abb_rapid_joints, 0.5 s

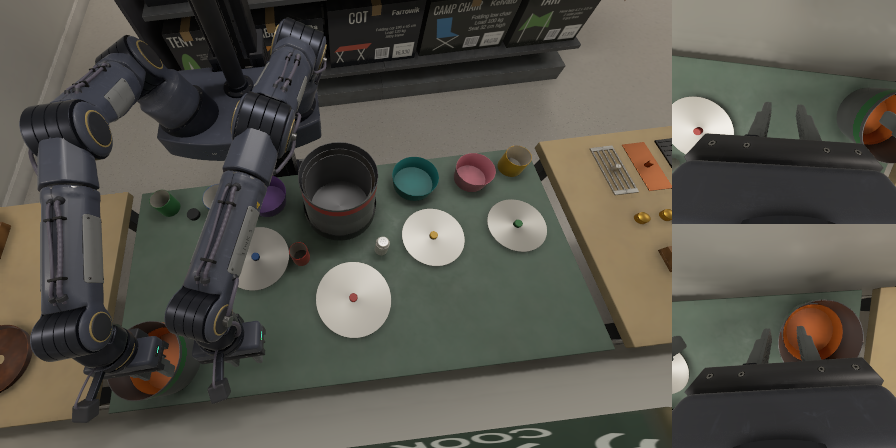R joints -14 71 -23 35 1 63 3, 737 -139 167, 26 1 -96, 4 -100 0, 36. L joints -17 77 -1 25 -24 70 22, 730 39 169, 26 1 -97, 3 -100 0, 35. Torso joints 544. Base. Camera 754 242 831, -40 0 -92, 10 99 -4
T_ROB_R: MoveAbsJ [-13.8,70.5,-23.1,34.5,1.1,63.1,2.9], vmax, fine, tool0;
T_ROB_R: g_MoveTo 36.1;
T_ROB_L: MoveAbsJ [-16.6,76.9,-1.0,25.3,-24.1,69.9,22.5], vmax, fine, tool0;
T_ROB_L: g_MoveTo 35.4;
Set_torso [544.4];
Set_base [0.0,0.0,0.0];

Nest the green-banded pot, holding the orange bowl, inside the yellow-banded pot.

T_ROB_R: MoveAbsJ [-13.8,70.6,-23.1,34.5,1.1,63.1,2.9], vmax, fine, tool0;
Set_base [-1.3,-10.6,-11.1];
